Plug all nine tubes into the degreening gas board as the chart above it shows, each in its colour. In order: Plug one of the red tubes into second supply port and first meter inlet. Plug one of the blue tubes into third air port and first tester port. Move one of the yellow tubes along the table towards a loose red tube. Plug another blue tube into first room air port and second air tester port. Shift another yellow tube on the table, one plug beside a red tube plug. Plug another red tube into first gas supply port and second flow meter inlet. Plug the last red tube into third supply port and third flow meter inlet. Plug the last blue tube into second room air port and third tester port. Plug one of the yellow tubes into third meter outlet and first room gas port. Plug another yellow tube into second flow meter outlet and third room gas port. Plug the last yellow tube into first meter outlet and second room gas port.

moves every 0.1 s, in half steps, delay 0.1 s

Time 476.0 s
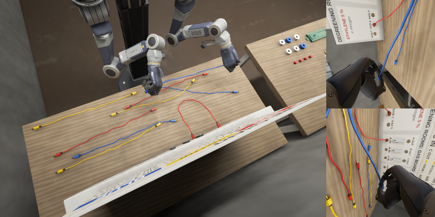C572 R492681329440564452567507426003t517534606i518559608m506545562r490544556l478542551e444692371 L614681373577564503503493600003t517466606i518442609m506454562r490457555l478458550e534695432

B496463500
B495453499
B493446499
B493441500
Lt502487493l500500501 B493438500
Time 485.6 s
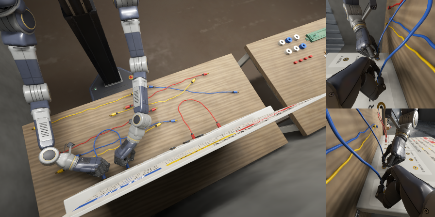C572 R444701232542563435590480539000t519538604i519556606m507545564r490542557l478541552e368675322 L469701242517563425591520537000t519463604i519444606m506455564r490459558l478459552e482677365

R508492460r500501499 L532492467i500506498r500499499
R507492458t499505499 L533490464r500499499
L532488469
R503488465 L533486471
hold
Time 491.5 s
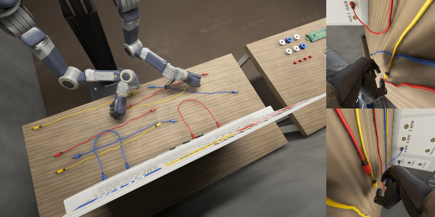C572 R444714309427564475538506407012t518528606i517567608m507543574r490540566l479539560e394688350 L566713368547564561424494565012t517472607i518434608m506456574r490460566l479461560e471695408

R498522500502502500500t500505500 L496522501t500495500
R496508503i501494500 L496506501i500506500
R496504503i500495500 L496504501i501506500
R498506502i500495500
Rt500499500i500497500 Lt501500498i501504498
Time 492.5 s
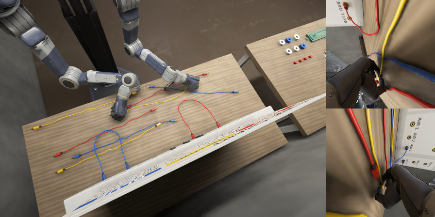C572 R444718309427564477536507407002t518534605i518559606m507543571r490540563l479539557e395688350 L566718367547564561424494565003t518466606i518441607m507456571r490460563l479461557e470695408

Rm500500497 Lt502480488i504520488m500500497
R496492501m500500497r500500497 L496492503m500500497r500500497l500500498
R492468500m500500497r500500497l500500498 L494468499500502500500m500500497l500500498
R484440491498498500500i504482489m500500497l500500498 L486438493500506500500t501481488i504518488m500500497r500499497l500500498
R470422482t501514492i503486492m500500497r500501497l500500498e486498482 L470420484500510500500t500485491i503514491m500500497l500499498
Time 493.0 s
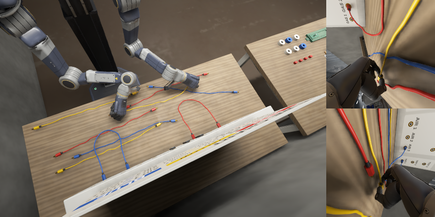C572 R444713308427564477536507407002t519534606i518559608m507543567r490540559l479539554e395688350 L566713367548564560425493566003t519466607i519442608m507456566r490460559l479460554e470695408

R453428469498496498500t500509495i502490495m500500497l500501498e472502483 L453426473498512498500t500489494i502510494m500500497r500499497l500499498
R437450454498496498500t500508495i502491495 L437450462497516496500t499489494l500499498
R424474449498496498500t500510494i502489494m500501498r499501499 L427472454497518496500t500487492i503512493m500499498r499499499
R419488446496496499500t500513492i502488492r499502499l500501499 L423488453498518498500t500489494i502510494r499499499l500499499
R419494444496494499500t501515491i503486491m500502499 L421496453498520498500t500488493i500512493r499498500
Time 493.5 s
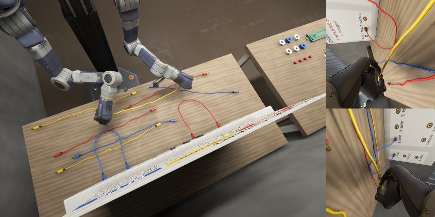C572 R428700297429565473540505408002t518534606i518558608m507544563r490541557l479540552e385691349 L550699356557564551435496576002t518466606i522442608m507455562r490459556l478459551e469695410

R418498442496494499500t501517490i503484490m500501500 L422498451498520498500t501491495i497510494r500498499
R421508445496496499500t502519488i504482488r500501500l500501500 L425508453498518498500t502491495i500510494
R430528451496496501500t502520487 L432530457498518498500
R445550463496496501500t502521487i503480487 L446552468498516498500
R467568478 L467568480498510500500
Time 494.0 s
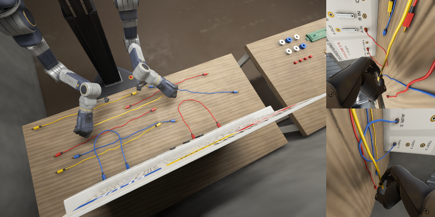C572 R407703281431564468543502410003t518534606i519558608m507545563r490543556l478542551e372695362 L531704343567564539451499587003t518466606i519442608m507455562r490457555l478458551e468695417

R484570491498498498500 L484568491498506500500
R493554495 L493554497
R496534499i504481487 L496532501t500491495
Rt501516490i503485491m500500499r500501499l500500499 L498514500
R498502502t500512493i502489494r500501498
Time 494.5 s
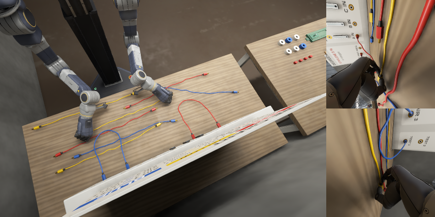C572 R403718279431564466545500410003t518534607i518558608m507545563r490543556l478542551e369695371 L527718341568564535454500589003t518466606i519442608m507455562r490457555l478458551e467695422

Rt500511494i502490494r500501499 Lt501490495m500500501
Lt501488493i502512492
Rt501510495 Lt501487493i502513492
Rt500505498i501495498 Lt500494497i501506497
Rt500499500i501500500 Lt500501500i499500500m500500499
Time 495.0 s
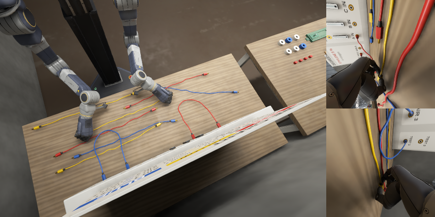C572 R403718279431564466545500410003t517534607i518558608m507545562r490544555l478542550e369695371 L527717341568564535454500589003t518466606i521442608m507455563r490457555l478458551e467695422

Rt500498500i500502500 Lt500502500i497498500
Rt500497500i500503500 L498500502t500504501i499497500
Rt500496501i499505500 Lt500505501i500496500
Rt500493501i499508500m500499504r500498502l500500502 Lt500506501i499492500m500501504r500501502l500501501
Rt500495500i499508500m500498507r500499503l500499503 Lt500506501i499494500m500501506r500502506l501502505
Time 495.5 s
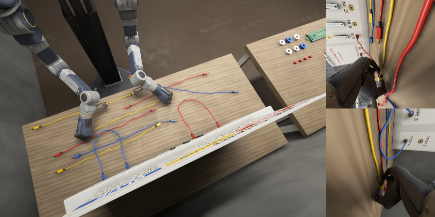C572 R403718279431564466545500410008t517530607i518562608m507545562r490544555l478542550e369695371 L527718341568564535454500589009t517471607i518438608m507455562r490457555l478458551e467695422

Rm500498508r500499505l501498506 Lt500504499r500502504l500502504
Ri500501500m500499507r500499504l501498506 Lt500503499m500500506r500502507l501502506
Rt501499499i500498500m499500506r500498507 Lt500501499i500501500m500500506
R500496500t501500499i500499499l501499504 L500496502t500497500m500500506r500501505l501501504
R500494500t500503499i500497499r500499504 L500494502r500500502
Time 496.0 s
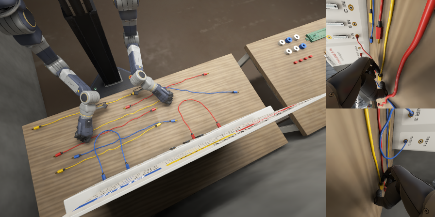C572 R403718279431564466545501410014t517526606i517567608m506543573r490541563l478540557e369695371 L527718341568564535454500589016t517476606i517434608m507456572r490460564l479461558e467695422

R500468500t500506499i501495498m500501498r500500499l501500499 L500470500500502500500r500500502
R500436498t499500500i500499500m500500501r500500501l500500501 L499436494
R500430482500504500500t500500501 L502428469500504500500
R502440461500506500500m500500502 L504440434500506500500
R505456444500506500500r500500501 L505456409500506500500
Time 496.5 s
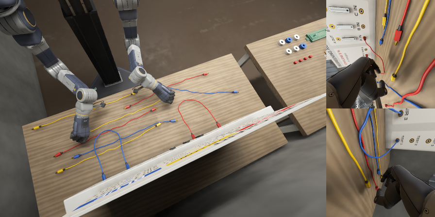C572 R404705276431564467543500410011t517528606i518565607m506543574r490540565l478539560e371695365 L528705336569564533457500590012t517472606i518434608m507456574r490460566l479461559e468695417

R503470438500508500500 L505468399500506500500
R503474438500508500500 L507474398500506498500e512484403
R504476440500506500500 L508476400500508498500
R501494445498506500500 L510494410498508500500
R494520450498506500500 L515520427498506500500
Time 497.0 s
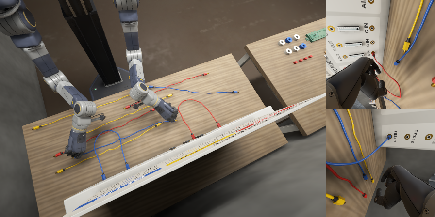C572 R405698259429564472537501407011t517528607i518566607m506543574r490540566l478539560e376691346 L530697307571564530462499593012t517472606i518434608m507456574r490460566l479461559e473692390

R489538468 L516538460498506500500
R487542486500502498500 L512544489
R492530500 L508532507
L504512507
hold
